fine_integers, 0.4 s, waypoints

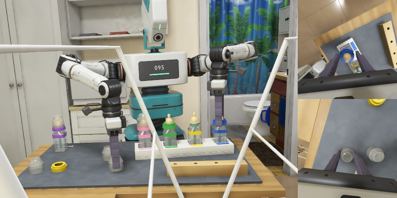R 553 -280 897, -1 0 -100, -100 1 1, 49. L 510 139 988, 0 0 -100, 85 -53 0, 63. Base. Camera 1483 -352 1285, -96 21 -18, 22 97 -5
55277,-27995,89657,22087,-22259,-32,4918,51001,13900,98790,-27483,-15208,-45,6312,0,0,0

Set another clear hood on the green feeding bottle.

55265,-27990,89651,22092,-22268,-38,4832,50992,13881,98833,-17516,-26061,-35,6312,1,-8,0
